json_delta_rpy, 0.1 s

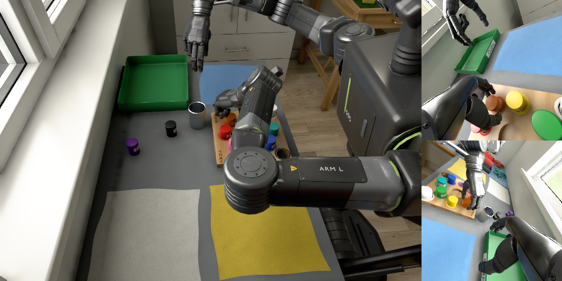R 490 -360 142, 0 0 -100, 26 97 0, 78, tips 15 0 124, 24 93 126, 6 94 126, -10 40 66, -21 39 59. L 400 -179 46, 0 0 -100, -75 67 0, 46, tips 15 -17 124, 24 -77 125, 6 -77 126, -10 -40 65, -22 -40 58. Base. Camera 476 502 687, -1 -67 -74, -100 1 0

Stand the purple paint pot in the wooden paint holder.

{"left": {"position": {"x": 0.9, "y": 0.0, "z": 9.7}, "grip": 0.48}}
